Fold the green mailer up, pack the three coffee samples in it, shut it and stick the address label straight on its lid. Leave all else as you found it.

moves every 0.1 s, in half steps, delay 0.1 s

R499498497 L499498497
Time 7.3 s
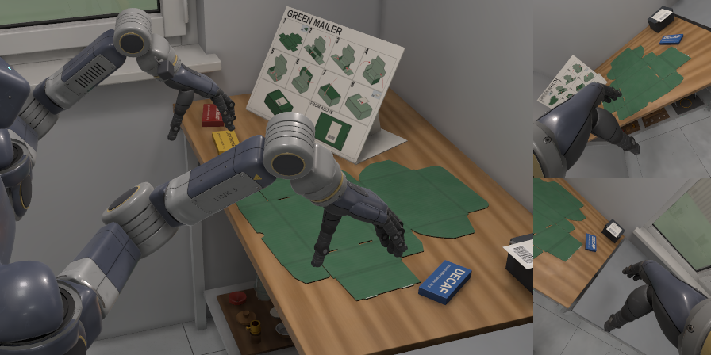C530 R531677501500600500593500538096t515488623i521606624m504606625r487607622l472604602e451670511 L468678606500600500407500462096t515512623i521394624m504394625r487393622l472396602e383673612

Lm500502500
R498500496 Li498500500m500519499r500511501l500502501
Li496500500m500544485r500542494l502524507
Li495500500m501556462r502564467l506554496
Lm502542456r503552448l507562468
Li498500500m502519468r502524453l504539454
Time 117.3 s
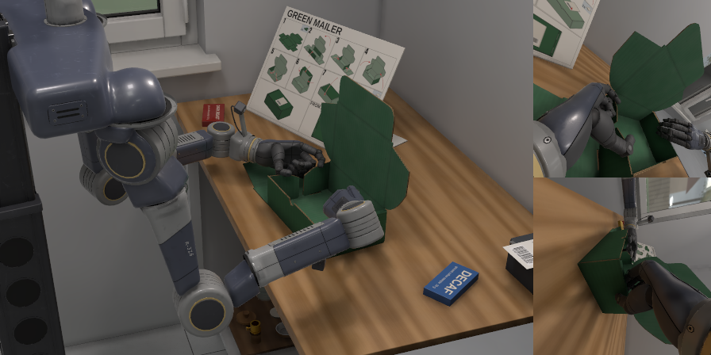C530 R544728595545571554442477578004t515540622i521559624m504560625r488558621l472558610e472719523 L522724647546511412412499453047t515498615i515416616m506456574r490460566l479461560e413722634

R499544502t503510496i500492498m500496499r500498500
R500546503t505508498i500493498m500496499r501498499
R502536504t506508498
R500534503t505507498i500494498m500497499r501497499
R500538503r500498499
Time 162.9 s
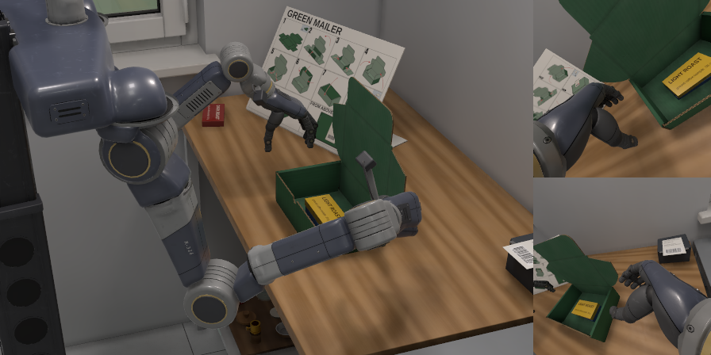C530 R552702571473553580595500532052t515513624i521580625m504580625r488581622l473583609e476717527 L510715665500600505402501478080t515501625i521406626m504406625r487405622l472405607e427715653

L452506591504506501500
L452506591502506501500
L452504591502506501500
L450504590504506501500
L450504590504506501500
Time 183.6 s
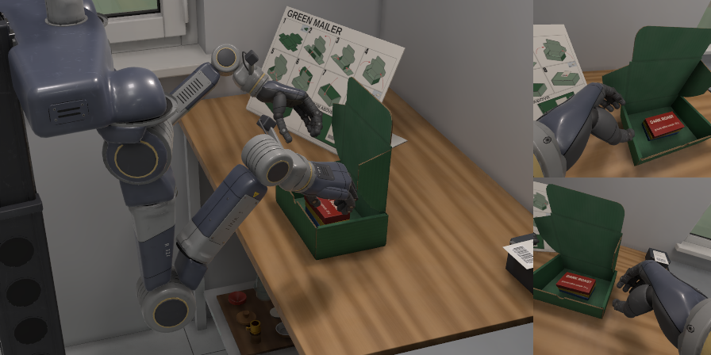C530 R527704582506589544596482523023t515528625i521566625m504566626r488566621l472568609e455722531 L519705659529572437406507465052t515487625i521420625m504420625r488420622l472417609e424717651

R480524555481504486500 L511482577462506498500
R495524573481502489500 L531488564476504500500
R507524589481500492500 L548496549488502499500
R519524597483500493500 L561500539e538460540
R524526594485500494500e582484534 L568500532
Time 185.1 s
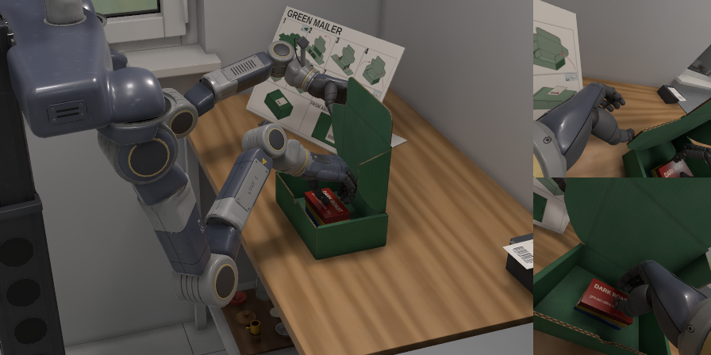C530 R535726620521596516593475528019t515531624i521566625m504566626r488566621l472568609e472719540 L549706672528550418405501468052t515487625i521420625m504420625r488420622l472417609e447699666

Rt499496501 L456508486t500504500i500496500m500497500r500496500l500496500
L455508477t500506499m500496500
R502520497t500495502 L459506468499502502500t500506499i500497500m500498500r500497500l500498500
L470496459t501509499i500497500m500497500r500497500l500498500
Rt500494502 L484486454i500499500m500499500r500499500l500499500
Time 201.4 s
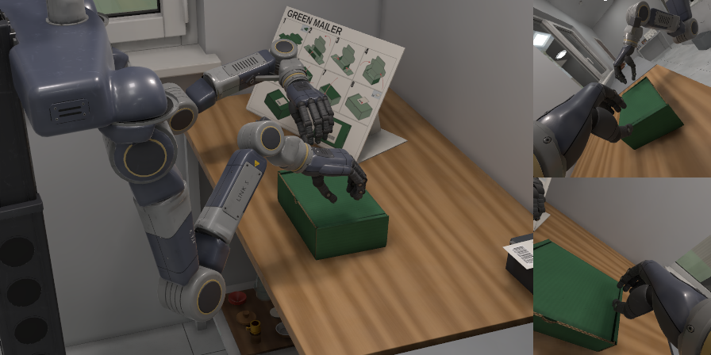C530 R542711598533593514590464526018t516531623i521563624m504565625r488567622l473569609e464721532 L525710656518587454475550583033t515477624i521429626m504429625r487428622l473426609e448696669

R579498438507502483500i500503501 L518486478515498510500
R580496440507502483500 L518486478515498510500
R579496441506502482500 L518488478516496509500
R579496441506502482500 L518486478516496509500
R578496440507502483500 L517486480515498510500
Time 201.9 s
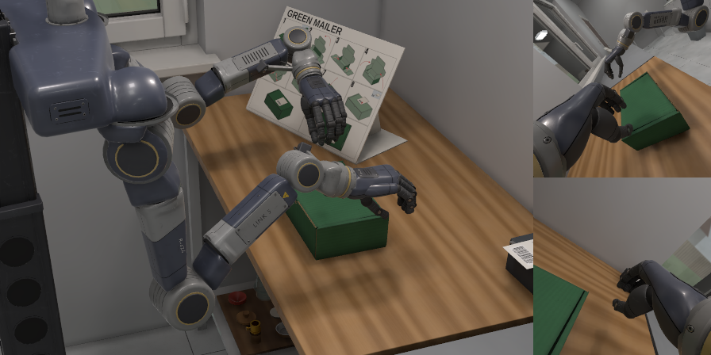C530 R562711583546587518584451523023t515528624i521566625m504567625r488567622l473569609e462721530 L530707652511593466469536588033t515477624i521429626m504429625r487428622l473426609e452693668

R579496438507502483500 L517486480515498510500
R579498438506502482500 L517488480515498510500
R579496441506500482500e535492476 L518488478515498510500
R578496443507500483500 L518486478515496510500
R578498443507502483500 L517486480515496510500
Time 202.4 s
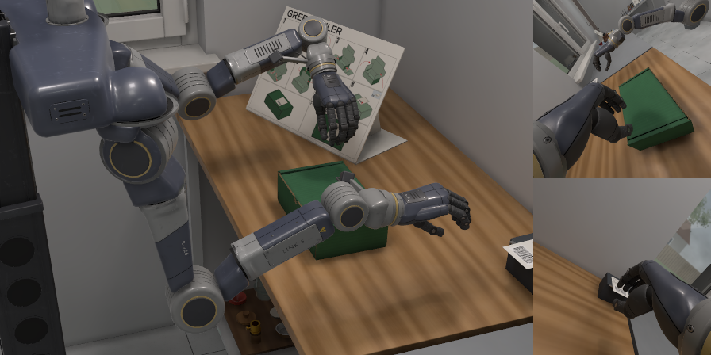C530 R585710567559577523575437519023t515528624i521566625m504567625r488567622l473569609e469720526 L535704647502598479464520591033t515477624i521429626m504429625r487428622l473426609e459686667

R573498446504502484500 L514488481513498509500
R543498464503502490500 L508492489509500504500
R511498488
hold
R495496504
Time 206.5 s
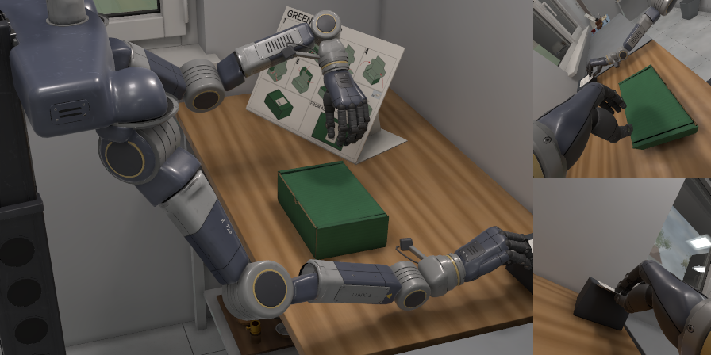C530 R617724563584546530546412508000t516540623i522552626m504555625r487554622l472550610e495704512 L538702644496599489462508592033t515477624i521429626m504429625r487428622l473426609e463681665

Rt503527487i496483492r501494497
hold
hold
R495490497
R491472496499500504500
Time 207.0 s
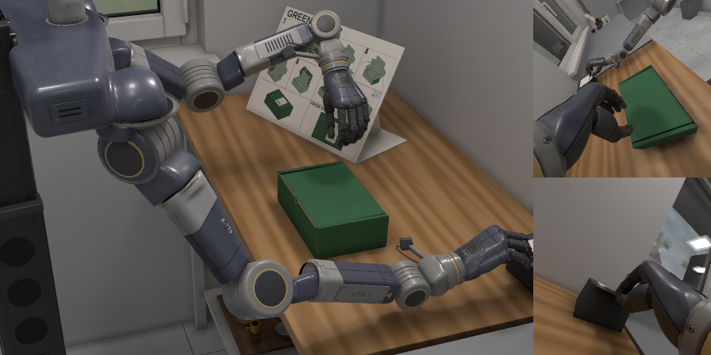C530 R617723563584546530546411508000t514541623i518552625m504554625r488553622l473550609e495704512 L538702644496599489462509592033t515477624i521429626m504429625r487428622l473426609e463681665

R483454493497502510500
R477442491496502516500
R479446495496500516500t505525487i502482491r500499500
R484454501496498512500
R490462500496498512500
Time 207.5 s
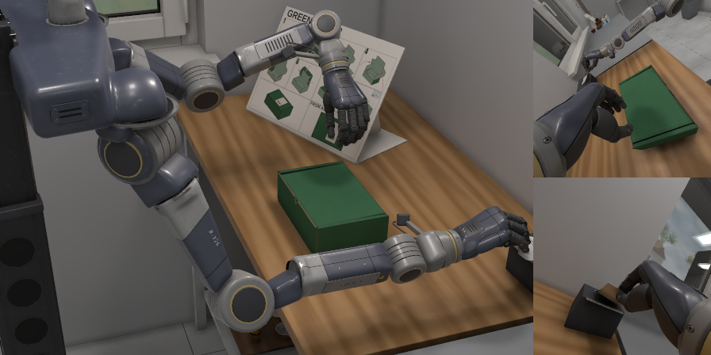C530 R613713562578555528555417510000t514543623i518552625m504552624r488548619l472550609e487710515 L538702644496599489462508592033t515477624i521429626m504429625r487428622l473426609e463681665

R490466497495500514500e493514564
R485460494493500517500e500504554
R477436494489500526500e519492548
R467424506489502532500e532482538
R448444524491504526500t504523488r500499500e513492537
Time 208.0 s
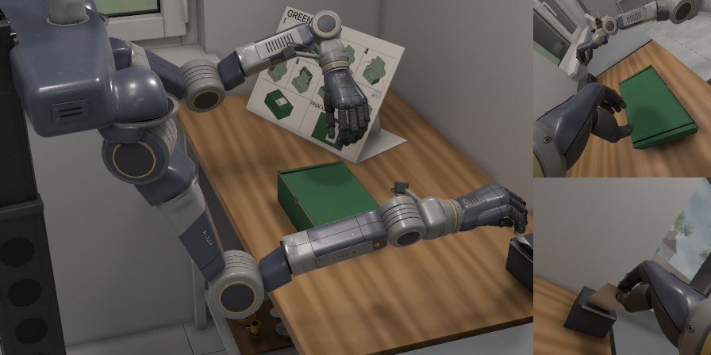C530 R608699561565572524570431517000t515543622i520552625m505553625r488549620l472550609e488712532 L538702644496599489462508592033t515477624i521429626m504429625r487428622l473426609e463681665

R431472544494502515500
R420490561
R414498569499502502500
R411502572
R413502573
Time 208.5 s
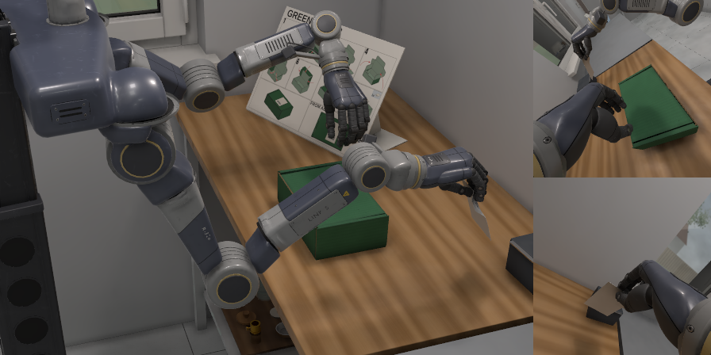C530 R590694574558579520577438517000t515543622i520552625m505553625r488548620l472550609e481716538 L538702644496599489462508592033t515477624i521429626m504429625r487428622l473426609e463681665

R413502573500500500500
R413504573
R413504570
R413502570500500500500
R414500569500502500500
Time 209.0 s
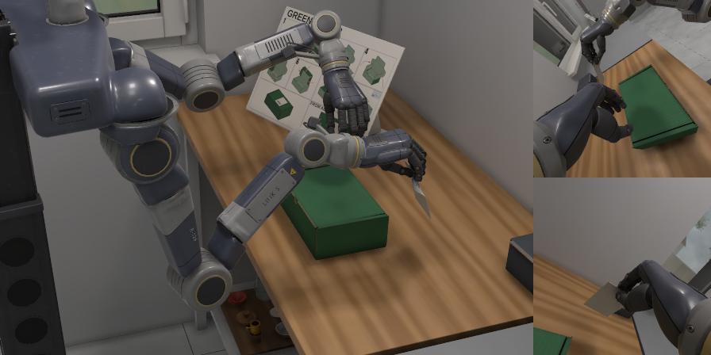C530 R566694593559578520577438517000t515543622i520552625m505553625r488548620l472550609e468720541 L538702644496599489462508592033t515477624i521429626m504429625r487428622l473426609e463681665

R415500570
R415502570
R414504569499502502500
R416506565500502500500
R426512558501500496500
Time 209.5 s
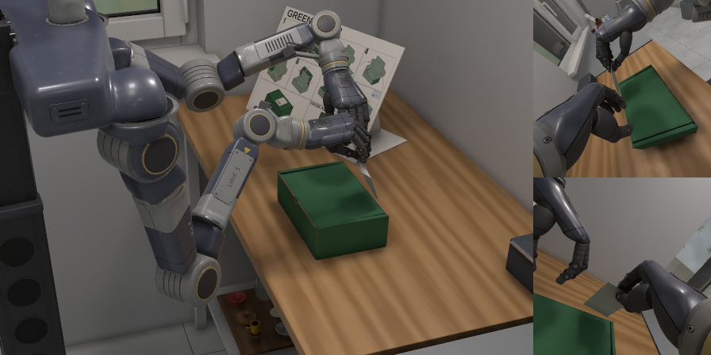C530 R543695613559579519577438515000t515543622i520552625m505553625r488548620l472550609e464720544 L538702644496599489462509592033t515477624i521429626m504429625r487428622l473426609e463681665

R448534534503500490500 L497498498
R466552510505500486500
R471556496507500483500
R471554492506500482500r500499500
R473550490504500484500t503524488
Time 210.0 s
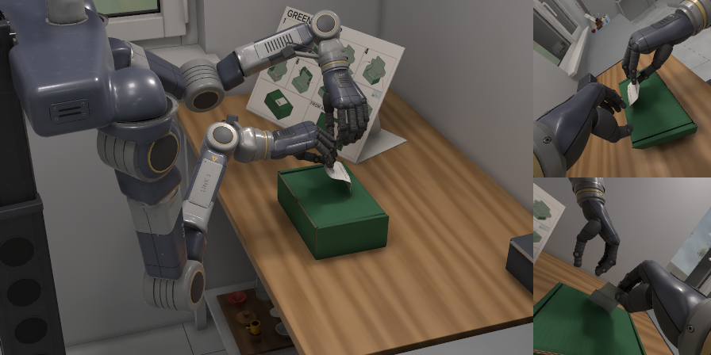C530 R529705621567571521570430512000t516542623i520552625m505553625r488548620l472550609e457722538 L538702644496599489462509592033t515477624i521429626m504429625r487428622l473426609e463681665

R474544491506500485500
R476540493505498486500
R482532494503498490500t503524489r500499500
R491518496
Rt502523489i499481491
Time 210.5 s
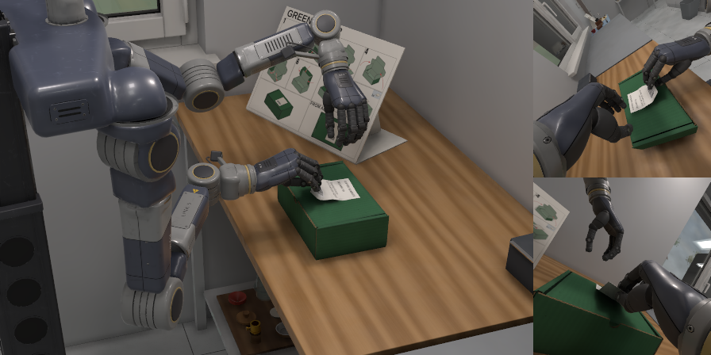C530 R523716619576560524560421510000t516543622i520552625m505552624r488547620l472550609e449723528 L538702644496599489462509592033t515477624i521429626m504429625r487428622l473426609e463681665

Rr500498499
hold
hold
R501500496500496500500
R501500491500492500500
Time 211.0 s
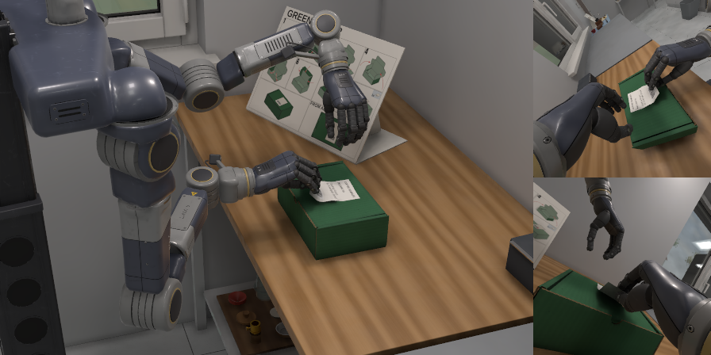C530 R523717619576560524560420510000t516543623i521552625m505552624r488546620l472550609e449722528 L538702644496599489462509592033t515477624i521429626m504429625r487428622l473426609e463681665

R501500488500492500500
R501500491500494500500
hold
hold
R500504497499498504500 L493516468503500500500
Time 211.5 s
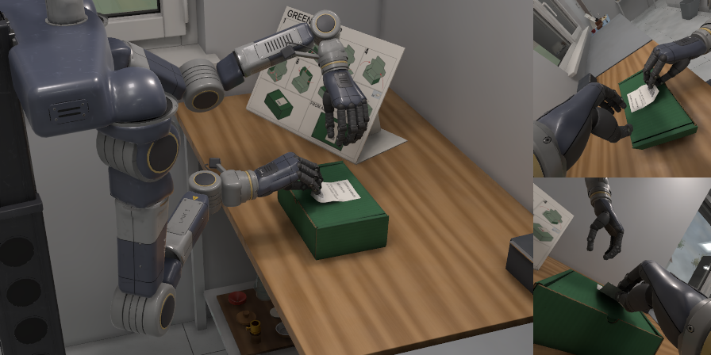C530 R524716618575560528559420514000t516543623i521552625m505552624r488546620l472550609e446722525 L538702644496599489462509592033t515477624i521429626m504429625r487428622l473426609e463681665

R500508497500496507500 L488532437507500500500
R499510494499496509500 L488536425509502501500
R500512493497498510500 L489534426509502501500
R502514494497498510500 L490538431507500500500
R502510497497498508500t501522489m500493497r501496498 L490540439507502500500
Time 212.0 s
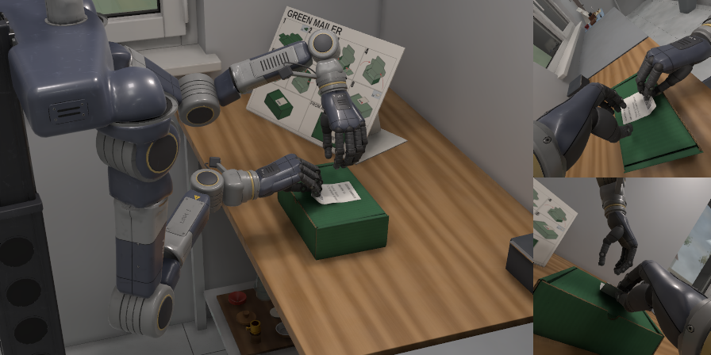C530 R523718617570565530563424516000t517543623i521552625m505552624r487547620l472550609e446722524 L535710630495600495463503593033t515477624i521429626m504429625r487428622l473426609e462689660

R501508498 L492542460506502499500
R501506498500500503500t500517492i499485493m500496498r501496498 L493542483
Rt500506498i500495498m500499499r500498499 L495536494e487514501
Rt500499500i500501500m500501500r500501500l500501500 L497524498
R502504497t500498500i500503500m500503500r500502500l500502500 L497516500
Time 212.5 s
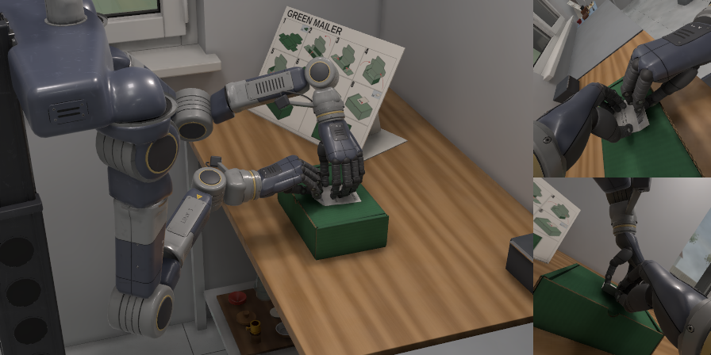C530 R523719617568568529566427518000t516542623i520552625m504552624r487548621l472550609e446722524 L534721621495600499463500593033t515478624i521429626m504429625r487428622l473426609e459695656

R502500497t500498500i500504500m500504500r500503500l500504500
Rt499497500i500505500m500505500r500504500l499505500 Li501499500
R501496498t498493500i500507500m500506501r501509500l499509500
Rt497491501m500505501r501509500 Lt499499500m499498502
R498496499t496491501i501503500r500507500l500508500
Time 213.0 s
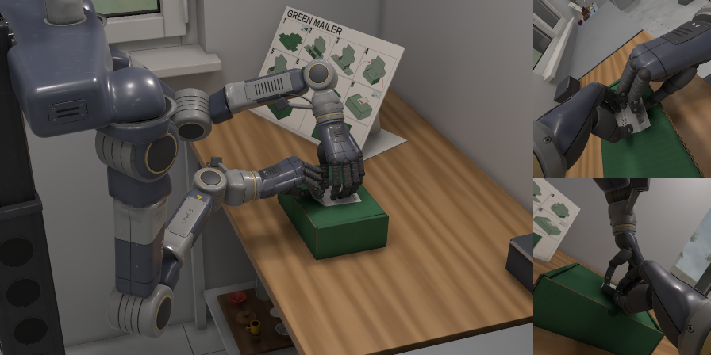C530 R523720617567568529566427518005t518537623i520558625m504558624r487554621l472556609e446722524 L534721620496600498463500593034t515478624i521429626m504430624r487428622l473426609e458695656

R492490494t496493501
R485484490r500502501
R478482489t496498500 Lm500497502
R475480490 Li499500500
R482484494t497501499 Lm499496502
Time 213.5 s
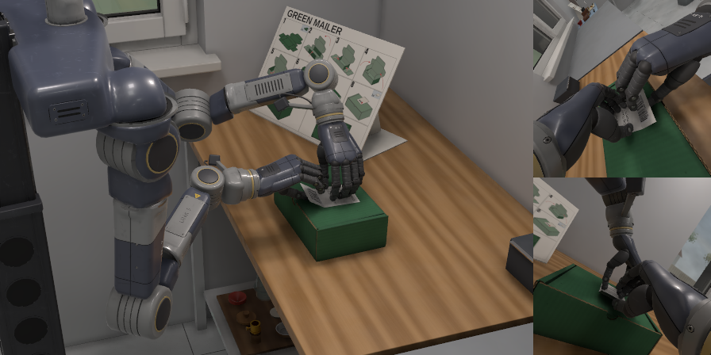C530 R521717615567568529566427517019t515527625i521561625m504561625r488562622l472563609e444722523 L534721620496600498464500593032t516477624i522428626m504431624r487428622l473426609e458695656

Rt498503499 Lt497501500m499495502
Rt498505499
R493494500t499506499 Lt497502500m499494503
Rt500506499
Rt500505499 L499508504i500501499m499494503
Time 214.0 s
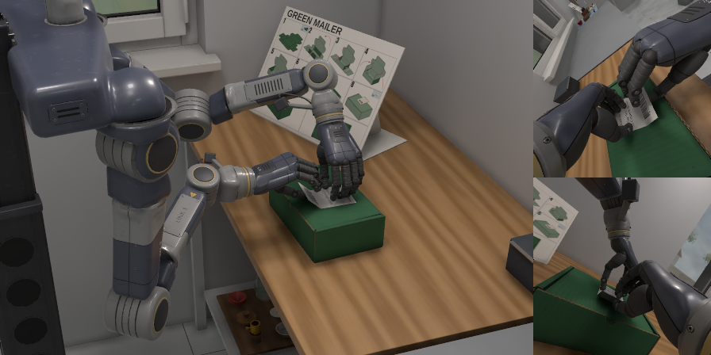C530 R520716615568568529566427518018t513528625i521561625m504561625r488562622l472563609e444722523 L533721620496600498464500593032t516476624i521428626m504430624r487428622l473426609e458695656

Rt501505499 L499500504t497503500m499493503
L500490507t499502500
Rt501504499 L500478510t501500500
L499464522499498502500t502499500i500499501m500499500
Rt501502499 L499452536497498500500m501504498
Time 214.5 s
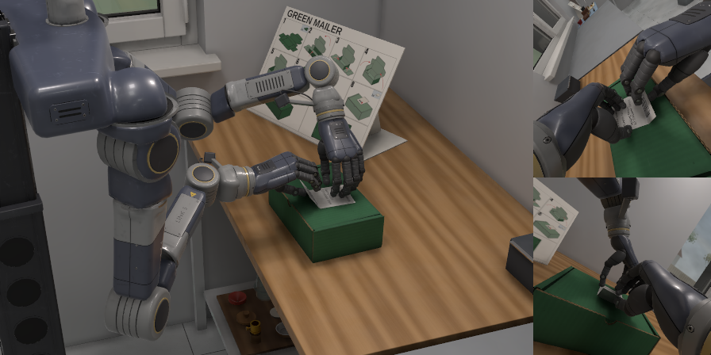C530 R520716615567568529566427518013t514533624i521561625m504561625r488562622l472563609e444722522 L534718622495600498463500593037t513479624i521429625m503424627r487428622l473426609e459693658

Rt501500500 L497448552494496498500
Rt502499500 L497450566491492499500m501504499
L495452575490490500500
Rt502498501 L495456573490490500500m500501500
L495472545493494500500
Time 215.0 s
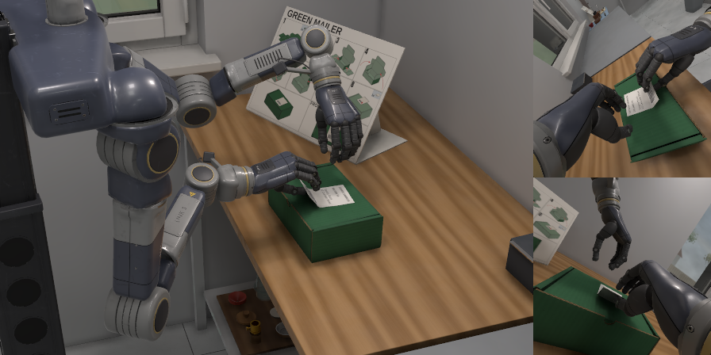C530 R520716615567568529566427518012t515533624i521561625m504561625r488562622l472563609e444722522 L533704639496600491457507590034t515478624i521428626m504429626r487428622l473426609e459688665

hold
Rt501499500
Rt501499500
hold
hold
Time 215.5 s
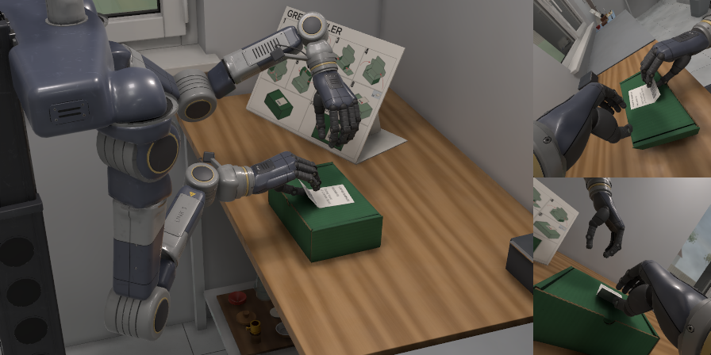C530 R520716615567568529566427518014t516531624i521561625m504561625r488562622l472563609e444722522 L533702642496599488456509589034t515478624i521428626m504429626r487428622l473426609e459687666

R500492500
R503486500500498500500
R505490496500494500500
R503496492500492500500
R501500491500490500500t499500500 L498498499
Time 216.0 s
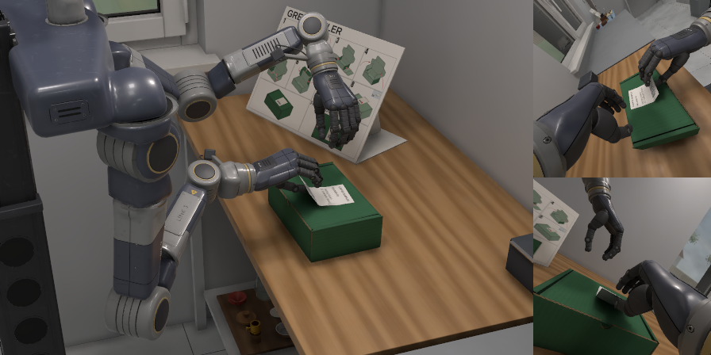C530 R521714615566568531566427519015t516531624i521561625m504561625r488562622l472563609e444722522 L533702643496599489456509589034t515478624i521428626m504429626r487428622l473426609e459687666

R500500490500490500500
R501500488500490500500t498501500
R501498491500490500500
hold
hold
